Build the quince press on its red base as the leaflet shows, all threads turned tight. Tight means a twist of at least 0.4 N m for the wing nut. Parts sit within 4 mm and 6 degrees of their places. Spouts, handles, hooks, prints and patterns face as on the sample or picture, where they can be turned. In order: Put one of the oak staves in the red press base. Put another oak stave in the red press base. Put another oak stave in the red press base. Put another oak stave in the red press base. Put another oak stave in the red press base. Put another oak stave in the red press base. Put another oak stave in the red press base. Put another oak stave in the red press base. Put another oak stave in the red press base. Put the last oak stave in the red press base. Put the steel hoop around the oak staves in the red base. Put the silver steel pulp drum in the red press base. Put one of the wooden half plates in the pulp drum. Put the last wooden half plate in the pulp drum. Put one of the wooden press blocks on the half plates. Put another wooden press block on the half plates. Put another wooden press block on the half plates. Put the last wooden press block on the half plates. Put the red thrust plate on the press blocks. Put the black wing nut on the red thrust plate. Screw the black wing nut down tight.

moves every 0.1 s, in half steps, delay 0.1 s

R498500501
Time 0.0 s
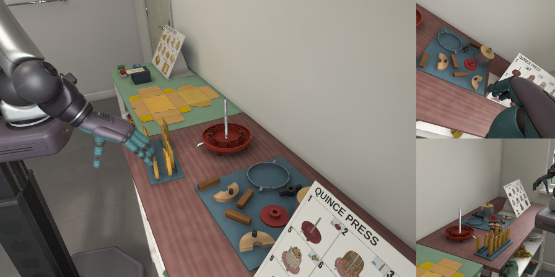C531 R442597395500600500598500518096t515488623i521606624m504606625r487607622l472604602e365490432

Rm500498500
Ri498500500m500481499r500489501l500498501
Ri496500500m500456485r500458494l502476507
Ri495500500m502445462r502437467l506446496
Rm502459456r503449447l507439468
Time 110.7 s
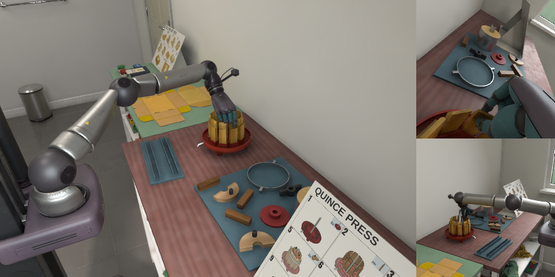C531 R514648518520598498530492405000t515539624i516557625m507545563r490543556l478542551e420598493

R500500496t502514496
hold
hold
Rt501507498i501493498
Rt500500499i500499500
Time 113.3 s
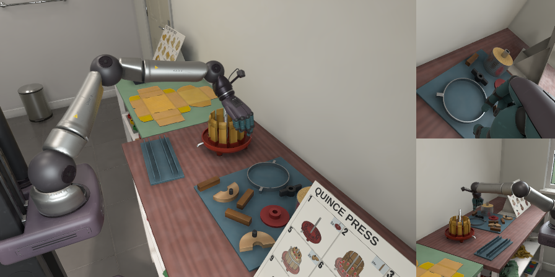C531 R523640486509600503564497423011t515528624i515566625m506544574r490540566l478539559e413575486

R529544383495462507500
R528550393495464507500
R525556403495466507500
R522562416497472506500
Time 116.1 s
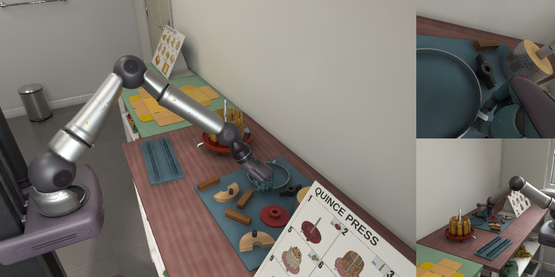C531 R533675451500600500590500456000t515537625i516558627m506543574r490540566l478539559e435573472

Rt501512495i502487494m500500497r500500497l501500497
R498498498t501513495i502487495m500500497r500500497
R498484500i502486495m500500497r500500497l501500497
R500466502m500500497r500500497
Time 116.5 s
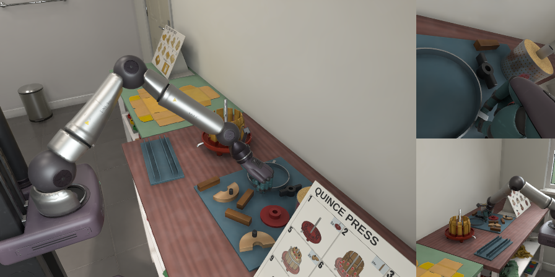C531 R533675451500600500590500456000t515537624i516557625m506544571r490540563l479539557e435573472

R505442508m500500497r500500497l500500498
R507426511t501513496m500500497r500500497l500500498e478474498
R510412521e476474498
R515406531m500500497r500501497l500501498e476476498
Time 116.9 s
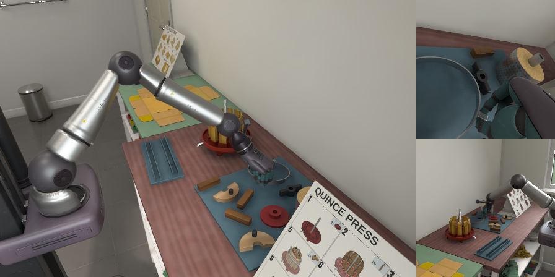C531 R534666453500600500590500456000t515537624i516557625m506544568r491540559l479540554e432570471

R520402542e482484498
R525404550i502487495m500500497l500501498e488492501
R530410559
R533420569m500501498r499501499l500501499
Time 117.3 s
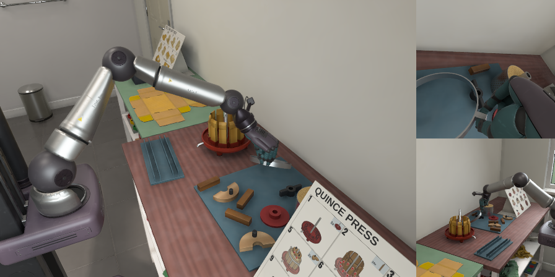C531 R537650461500600500590500456000t515537624i516557625m506544565r491541557l479541552e428566471

R537430577
R540436579
R537432575m500500499r500502499
R530422561502498500500
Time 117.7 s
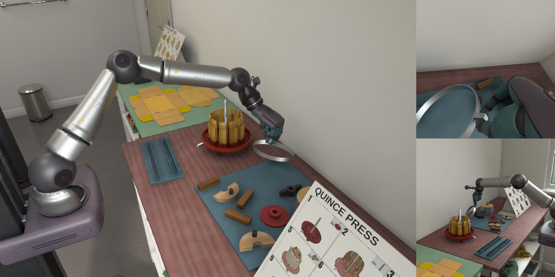C531 R544638474500600499590500456000t515537624i516557625m506545564r490542556l478542551e430569472

R516402539502492500500
R500384520502486500500
R481372512500478500500
R463374516500474500500
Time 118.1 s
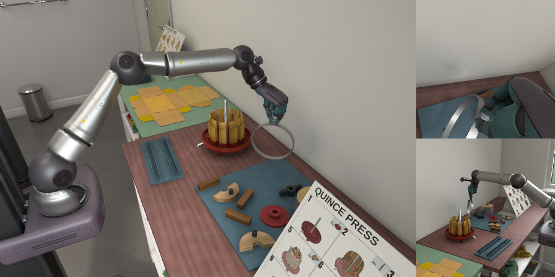C531 R547621481500600500592500460000t515537624i516557625m506545563r490543556l478542551e434569470

R436394526500474500500
R411416536502474500500
R392438544502476500500
R384452549500476500500
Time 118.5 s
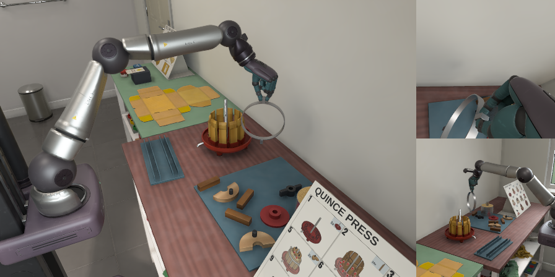C531 R535604486500600500597500475000t515537624i516557625m506545563r490543556l478542551e425558466

R382458551500478500500t503514495i502488496e398448487
R382460553500478500500e404454483
R385458559500476500500e414462478
R390458567500476502500
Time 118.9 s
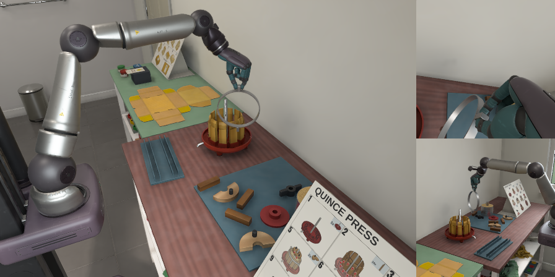C531 R515597496501600500599499488000t516537624i516557626m506545563r490543556l478542551e407548463

R403456579500474502500
R416456590500474502500
R437456604500474500500
R461456614500476500500
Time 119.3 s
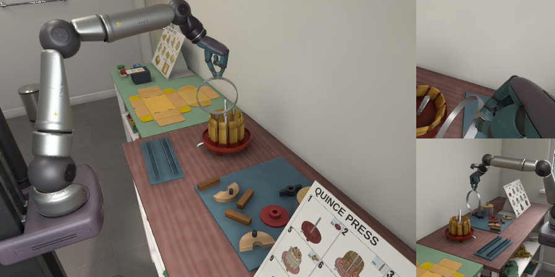C531 R499589510500600500600500504000t516537624i516557626m506545563r490543556l478542551e396544460

R487460622500478500500
R508466624500478500500
R521478621502478500500
R525492614502478500500
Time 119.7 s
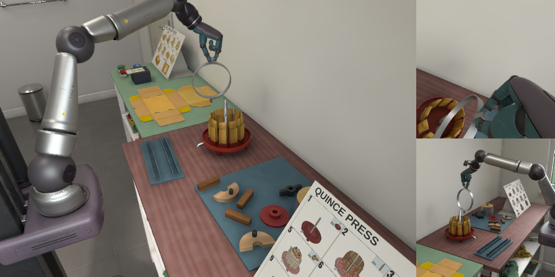C531 R497583532500600499599500517000t516538624i516557626m506545563r490543556l478542551e402550467

R523520598502476502500t501513495i502487495
R520550581502474502500
R513572553502478500500
R505580528502486500500
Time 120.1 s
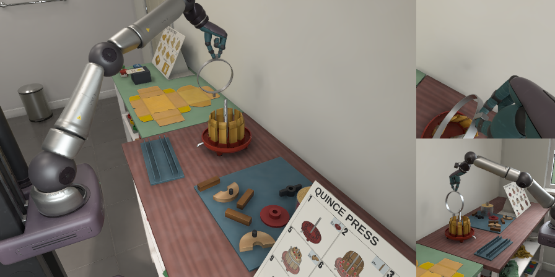C531 R501588549500600499595501531000t516537624i516557625m506545563r490543556l478542551e418564476

R499582508
R498580498
R498572496
R498558496e477502512
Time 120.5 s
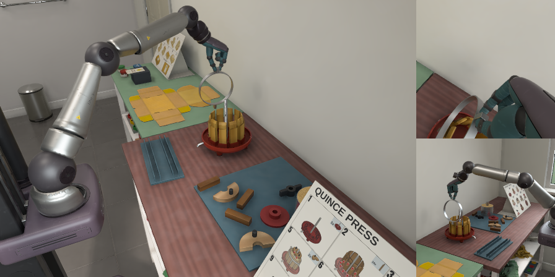C531 R502603551499600500594501535000t516537624i516557625m506545563r490543556l478542551e415564477

R498536496
hold
R500504496
hold
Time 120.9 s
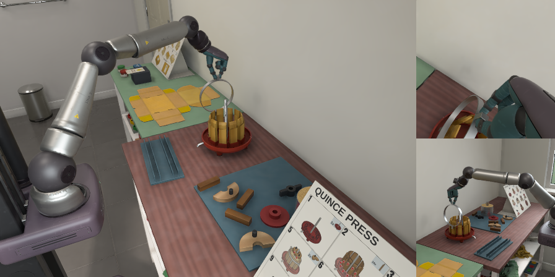C531 R502609551500600500594500535000t516537624i516557625m506545563r490543556l478542551e411564479

hold
hold
R508496483
R521496464
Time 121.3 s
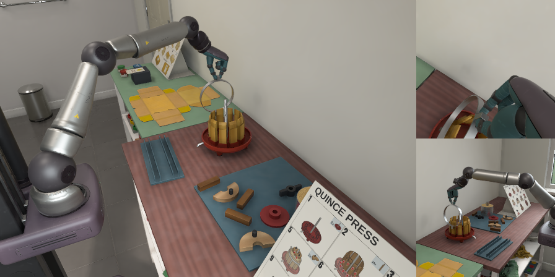C531 R502609551500600500594500535000t516537624i516557625m506545563r490543556l478542551e411564479

R534500437
R540508416
R539522404
R537536400
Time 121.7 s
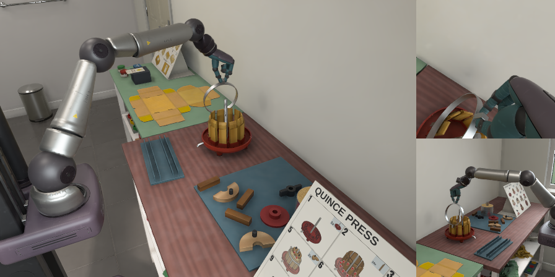C531 R508610541500600500594500535000t516537624i516557625m506545563r490543556l478542551e412560475

R531552403
R528562409
R523570420
R519574428500500498500
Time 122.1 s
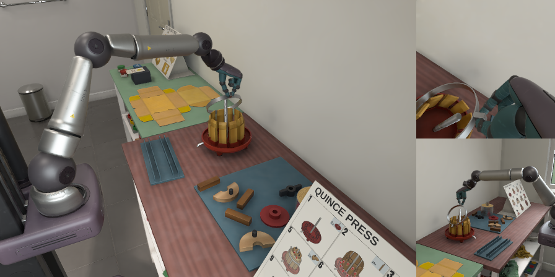C531 R513620525500600500594500535000t516537624i516557625m506545563r490543556l478542551e412555469

R513574443
R510572453
R507564465
R503558472
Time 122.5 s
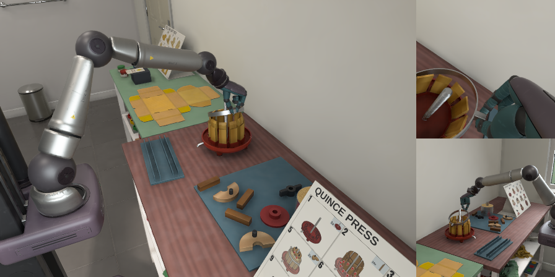C531 R516633516500600500594500535000t516537624i516557625m506545563r490543556l478542551e414554466

R502548480
R499540486
R499532492
R500526496
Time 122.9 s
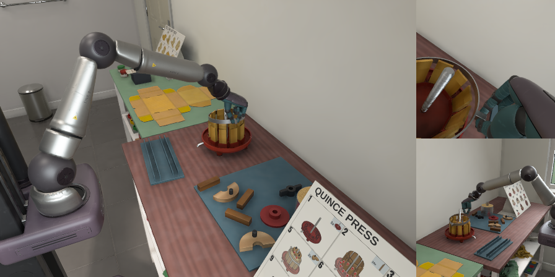C531 R516641513500600500594500535000t516537624i516557625m506545563r490543556l478542551e417555466

R498522498
R498520500
R498520500
R498520500
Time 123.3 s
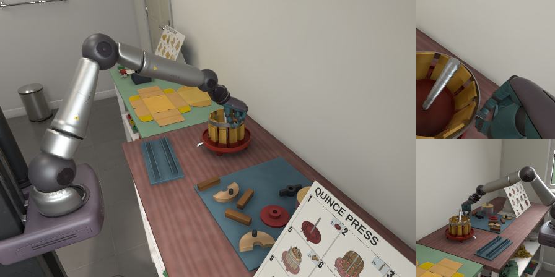C531 R516645513500600500594500535000t516537624i516557625m506545563r490543556l478542551e418556467

hold
hold
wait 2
R497498494
hold
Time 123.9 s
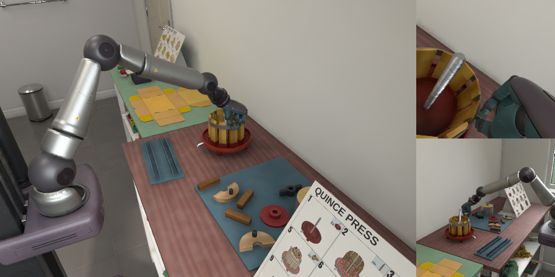C531 R516648513500600500594500535000t516537624i516557625m506545563r490543556l478542551e419557468

R497498494
hold
R500498496
hold
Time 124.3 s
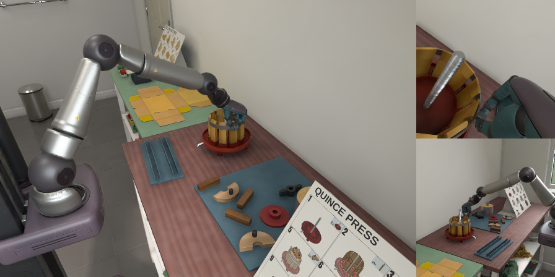C531 R516648513500600500594500535000t516537624i516557625m506545563r490543556l478542551e418557468

hold
Rt500511497i501490497
Rt500499501i500505502m500500501r500500501
Rt499477503i499523503m500499505r500498502l500500501
Rt499467502i498540500m500497506r500498506l501498503
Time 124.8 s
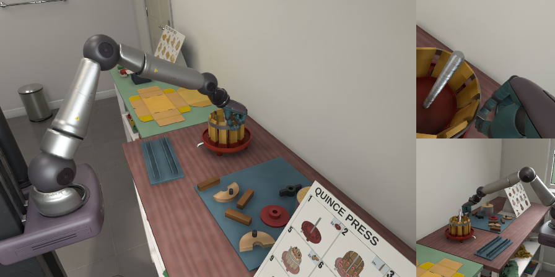C531 R516648512500600500594500535001t515536625i516560627m506545563r490543556l478542551e418557468

Rt500455498i499540497m500499505r500498508l500499504
Ri500525496m500498505r500498507l501498506
Ri501511497m500501506r500500503
Rr500500502l500499504
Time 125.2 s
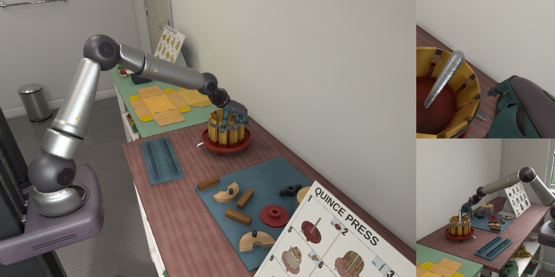C531 R516648513500600500594500535066t515491624i515602625m506542571r490540564l479539557e419557468

Rl500500502
hold
R498488498
R498472498
R503448490502504500500t500515501i500489501e487488493
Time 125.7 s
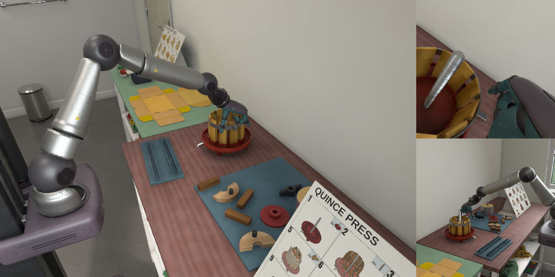C531 R516648513500600500594500535071t515488623i515605624m506544574r490540566l479539559e418557468

R512430473504508502500t500516500e488482483
R527428445508514503500t500514497i500487499e499478470
R544444413513518505500t500510492i500487489e518478458
R558468390515522505500t500512484i501485483e532482451
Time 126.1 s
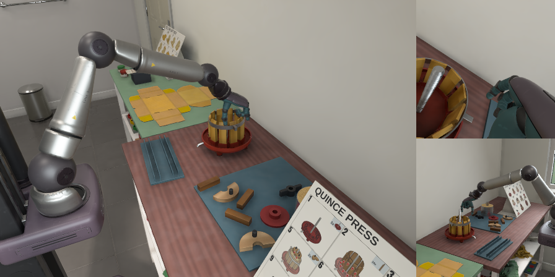C531 R518638509500600502595500531049t516504623i515593625m506544574r490540566l479539559e417553465

R563484380516524504500i501489485
R565492377516524502500t499504497i500501501
R565494377514524503500t500504498i500498500m500500498r500500499l500500499
R565498377514522501500t500500499i500501499m500500499r500500501l501500500
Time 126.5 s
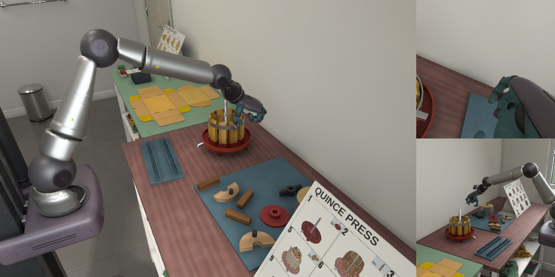C531 R528634490498599511598500518030t516515609i516578610m506544574r490540566l479539559e423551456

R565500375514522501500t500502498i500496496r500500499
R565502375514522501500t500503499i500496498m500500497r500500497l500500498
R565502375514522501500t500506499i501494498l500500497
R565504375514522501500i501495498m500500497r500500497
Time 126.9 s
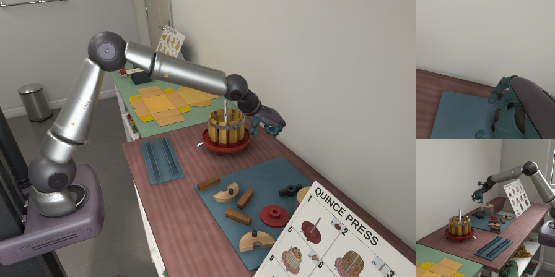C531 R540633470499598520600500505027t516517609i516576609m506544573r490540565l479539559e431551447

R563504378516522499500t500496500i500501499m500500503r500500503l500500502
R563504378516522499500t501497499i500503500m500500504r500500502l500500502e550522451
R561506380514522497500r500500502
R559506384514522497500r500500501l500500501
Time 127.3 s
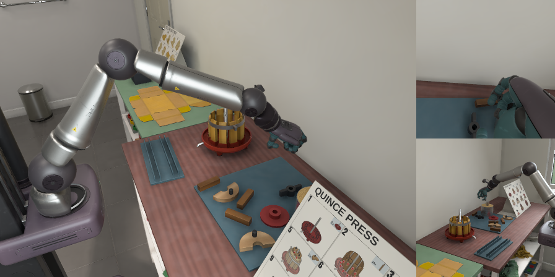C531 R551634449502596528600500492025t516518608i516574607m506544573r490540565l479539558e440554437

R556510388514522497500t500500499
R552516395514522497500
R549524403514520497500
R541530420512518497500
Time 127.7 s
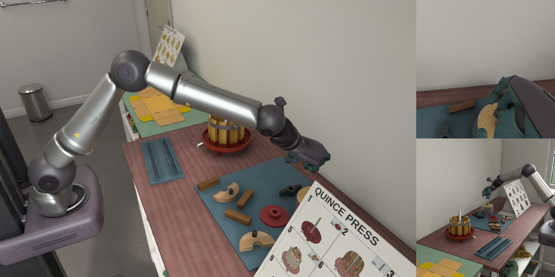C531 R562636430508593535598500479026t517518606i517575608m506544574r490540566l479539559e448559428

R527534443510516497500
R513528469
R505516485502506498500
hold
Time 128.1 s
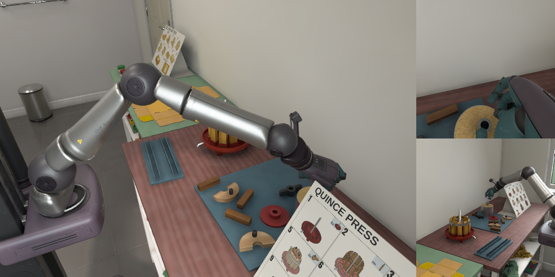C531 R568642419512591540595500470026t516518606i517575608m506544574r490540566l479539559e453564422

hold
hold
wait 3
R496498502
hold
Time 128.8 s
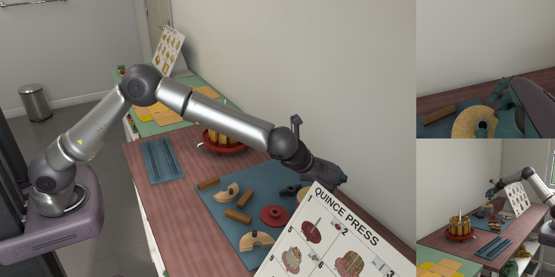C531 R568642419513591540595500469026t516518606i517575608m506544574r490540566l479539559e454564422

hold
hold
hold
R498516500t500501500i500498500
R496534500t500506499i501494498m500500498r500500499l500500499
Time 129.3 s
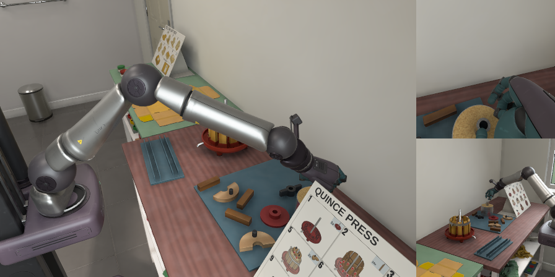C531 R568642419513591540595500469026t516518606i517575608m506544574r490540566l479539559e454564422

R496550500t500501500i500498500m500499500r500500501l501500500
R496554500t501506499i501494498m500500498r500500499l500500499
R498550498t500500501i499501501m500500501r500500501l500500501
R496544498t500502500i500496500m500500499r500500499l500500499
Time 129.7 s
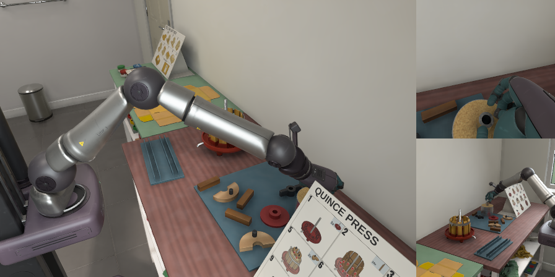C531 R568650419513591540595500469020t517522606i517571607m506543573r490540566l479539559e455566421

R498528498t500498501i500503502m500500501r500500501l500500501
Rt500499500m500500502
Ri500503500
Rt500505500i500495500
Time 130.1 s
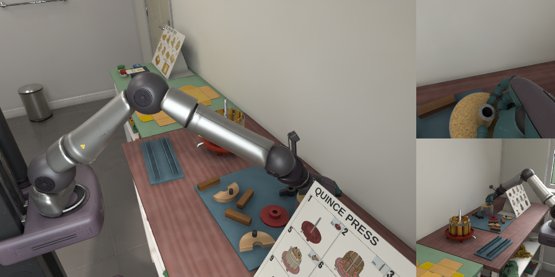C531 R568655418513591540595500469019t517522606i517571608m506543573r490540566l478539559e457568419

Rt501505500i500495500
Ri500495500
Ri501495500
Rt500497500i501495500
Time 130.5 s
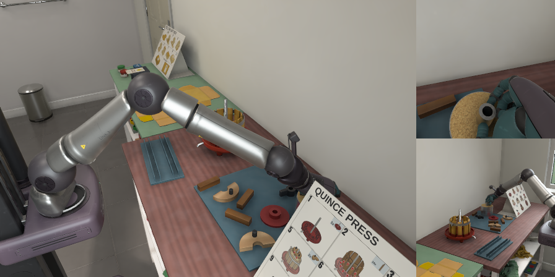C531 R568656419513591540595500469014t517526606i517567608m506543574r490540566l478539560e457568419

Ri500497500
Rt500504498i501495497m500500499r500500499l501500499
Rt501511497i502491495m500500497r500500497l501500497
Rt501515495i503487493
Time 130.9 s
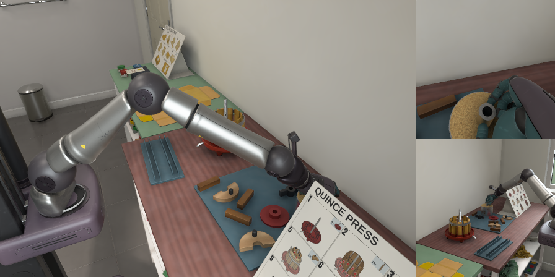C531 R568656419513591540595500469012t517527606i518564608m506543574r490540566l479539559e457568419

Ri502487493m500500497r500500497l501500497
Rt501514494i502485492m500500497r500500497l501500497
R498496500m500500497
R498496500t501510496i502488494m500500497r500500497l500500498
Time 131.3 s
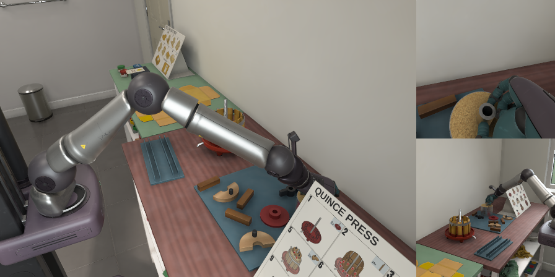C531 R568656419513591540595500469010t517528606i518564608m506544569r491540562l480539555e457568420

R498494500t501505498i502492497m500500497r500500497l500500498
Rm500500497l500500498
R498492500m500500497r499501498l500501498
Rt500507496i501490495m500500497
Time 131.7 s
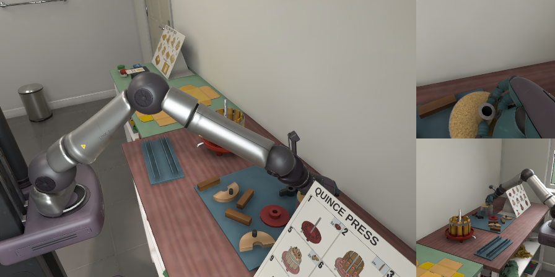C531 R568655419513591540595500469010t517528607i518564609m506544566r491540559l479539553e457568420

R498490500t500509496i501489494m500501498r499501499
R498488500t501510495i502487493r500501499l500501499
R496480500t502512494i503486492m500501499
R496468500t502513494i503485492r500501499l500501499
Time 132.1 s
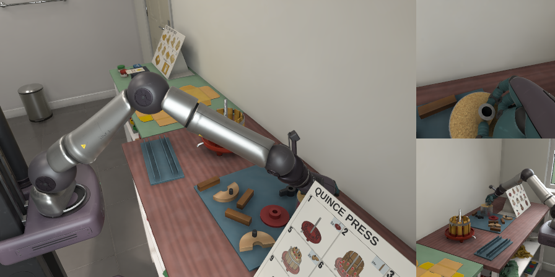C531 R568655419513591540595500469011t517528607i517564608m506544563r490541557l479541552e457568420

R494452505t502514493i503484491r500501499
R493438511t502516492i503483491
R486422523r500502499e475472532
R477426536t502510496i502492497
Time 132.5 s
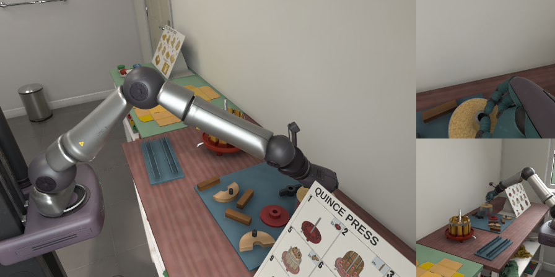C531 R567647420514591540595499469000t518539602i520551602m506545563r490542556l478541551e455565421

R469428555t501507498i501495499
R466430563t500496504i499501505m500499512r500497510l501498509
R472450549t499498503i497500504
Rt499500503i498500503
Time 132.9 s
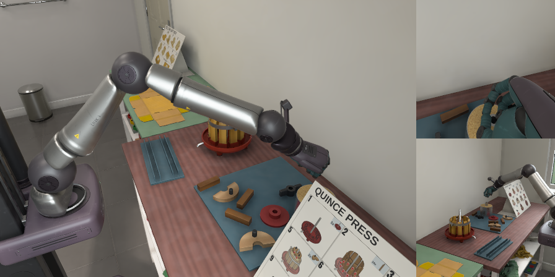C531 R563634429513591540595500469000t518538605i520551606m506543569r490541561l479540555e448559428

Rt500504501l500500502
Rt500505500
Rt500501499i500499499
R499490494t500495500i500504500
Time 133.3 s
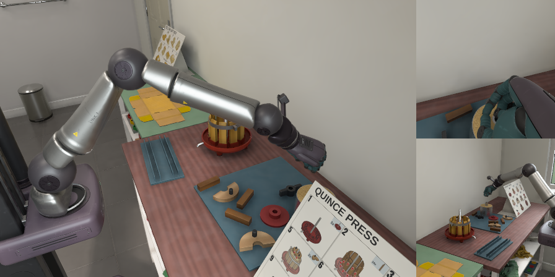C531 R562633431513591540595500469000t517540607i519552608m506544574r490540566l479539560e446557430

R505484487t499488501i498514500
R517494470t499482501i497521500
R528516455t499484500i497519499
R532540451t500489499i499511499
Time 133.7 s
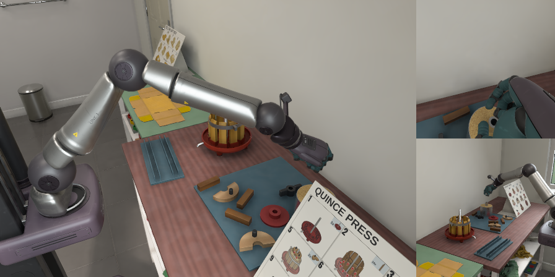C531 R563632428513591540595500469015t517526608i517569608m506544574r490540566l479539560e446557429

R526554455t500495499
R515552470
R506542483
R501526494
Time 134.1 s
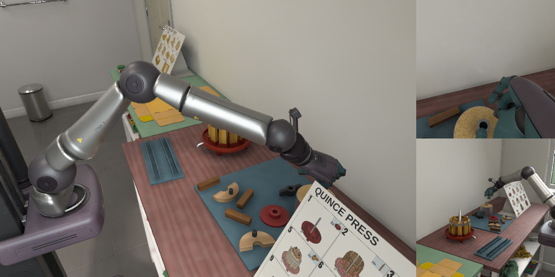C531 R568640421513591540595500469026t516518607i516576607m506544574r490540566l479539560e452563424

hold
hold
hold
hold
R498514500t500502500i500499500
